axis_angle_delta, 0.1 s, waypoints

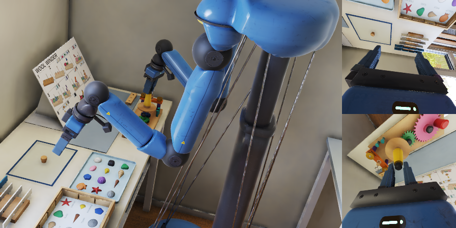R 352 -351 169, 20 -7 -98, 35 94 0, 27. L 482 285 247, 43 0 -90, 0 100 0, 94. Base. Camera 31 1371 1071, 10 -86 -50, -97 -20 15

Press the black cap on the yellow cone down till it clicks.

right position: 0.0 0.0 0.6; rotation: -0.22 0.12 0.97 0.6
left position: 0.0 0.0 0.0; rotation: 0.89 0.25 0.37 0.2
base: 0.0 0.0 0.0
